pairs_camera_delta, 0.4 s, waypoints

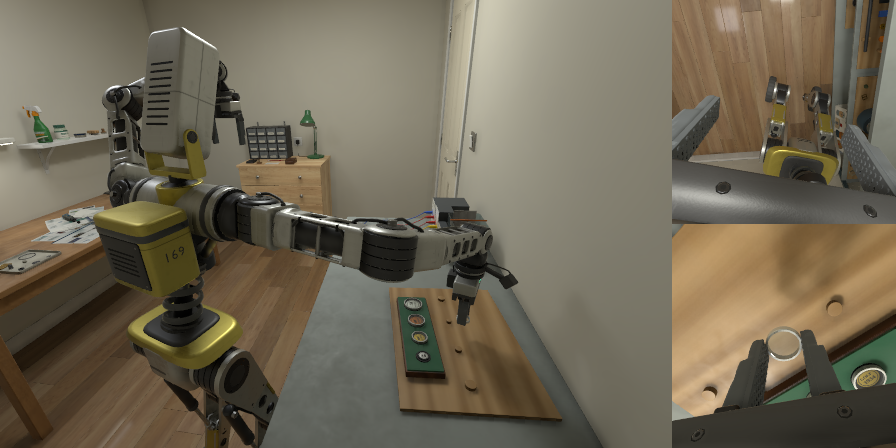R 313 223 779, 4 92 39, -51 36 -78, 30. L -359 -279 1061, 4 92 39, 88 15 -44, 110. Base. Camera 591, -4 -92 -39

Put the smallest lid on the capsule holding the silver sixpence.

R: position x=-68 y=+20 z=-54 rotation rx=-0.1 ry=-0.1 rz=+0.3 grip=-10 | L: position x=+0 y=+0 z=+0 | base forward=+0 left=+0 turn_left=+0.0
